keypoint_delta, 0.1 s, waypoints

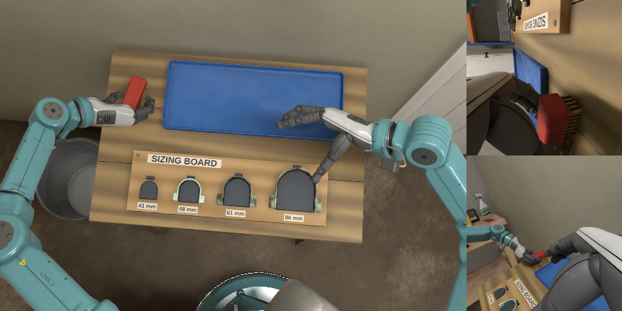R 115 959 227, -72 57 -39, -51 -5 86, 96, tips 15 -12 123, 21 106 124, 4 106 125. L -244 1189 402, 21 71 67, -95 0 30, 54, tips 15 -12 125, 21 -81 125, 4 -82 125. Base. Camera 1221, -1 98 22, 100 1 0

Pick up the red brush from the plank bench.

R500499499499501501501501502t500500500i500500500 L500500500508499497491499502t500495500i500505500m500505500 B500500500
